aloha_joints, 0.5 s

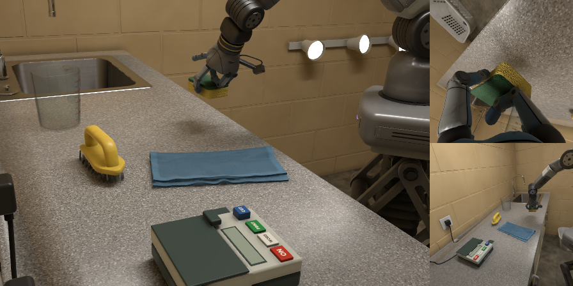R joints -24 38 96 -44 39 4, 501 95 117, 41 -29 -87, 59 81 1, 57, tips 0 -35 123, -17 0 79, 0 36 124, -96 0 109. Torso joints 319. Camera 145 1172 428, 28 -88 -38, -95 -32 4
[-0.420, 0.656, 1.669, -0.771, 0.681, 0.065, 0.46, 0.000, -0.035, 0.123, -0.017, 0.000, 0.079, 0.000, 0.036, 0.124, -0.096, 0.000, 0.109, 0.319]

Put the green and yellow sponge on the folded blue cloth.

[-0.738, 0.658, 1.672, -0.681, 0.920, 0.440, 0.34, 0.000, -0.034, 0.123, -0.017, 0.000, 0.080, 0.000, 0.033, 0.123, -0.096, 0.000, 0.108, 0.319]
